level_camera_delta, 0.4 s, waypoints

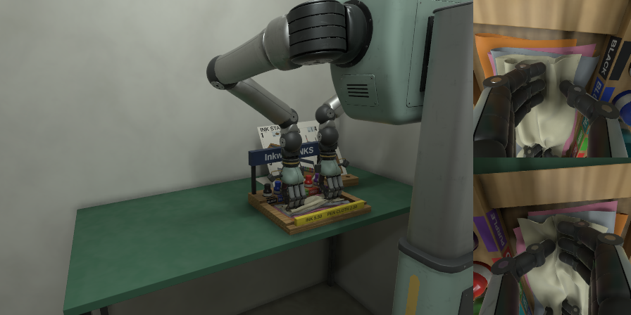R 337 457 1079, 2 100 -5, 43 -6 -90, 2, tips 0 -5 139, 23 15 144, 0 15 144, -23 15 144. L 180 454 1007, 0 100 -1, -41 1 91, 17, tips 0 18 145, 23 -17 147, 0 -17 147, -23 -18 146. Base. Camera 490, -1 26 97, 100 3 0

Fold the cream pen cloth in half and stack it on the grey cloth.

R499503502500500500498t500504500i500495499m500495499r500495499 L497502505500500500485t500492500i500509500m500509500r500508500 B500500500
